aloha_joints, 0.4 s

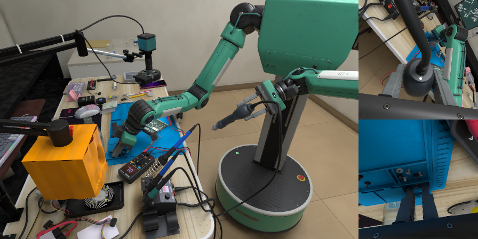R joints 27 17 1 81 -7 -80 39, 708 -480 20, 42 -40 -81, 70 71 1, 12. L joints 91 20 -115 134 5 -64 -37, 444 -86 205, 60 -65 -46, -28 -72 63, 44. Torso joints 615. Camera 1113 81 626, -69 -45 -57, -54 84 0
[1.588, 0.355, -2.007, 2.339, 0.093, -1.110, -0.641, 0.40, 0.472, 0.295, 0.017, 1.410, -0.121, -1.403, 0.682, 0.11, 0.615]

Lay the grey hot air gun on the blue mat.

[1.588, 0.356, -2.007, 2.340, 0.090, -1.111, -0.641, 0.31, 0.461, 0.280, 0.011, 1.527, -0.144, -1.513, 0.690, 0.11, 0.616]
